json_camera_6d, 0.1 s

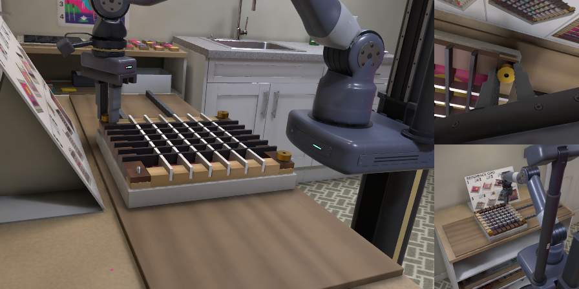R -222 -61 853, -9 94 34, -82 -26 51, 23. Base. Camera 329, 9 -94 -34
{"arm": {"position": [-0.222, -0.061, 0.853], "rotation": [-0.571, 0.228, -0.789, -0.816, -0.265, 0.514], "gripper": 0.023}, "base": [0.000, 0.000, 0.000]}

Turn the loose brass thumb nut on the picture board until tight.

{"arm": {"position": [-0.223, -0.060, 0.854], "rotation": [-0.883, 0.081, -0.462, -0.460, -0.340, 0.820], "gripper": 0.000}, "base": [0.000, 0.000, 0.000]}
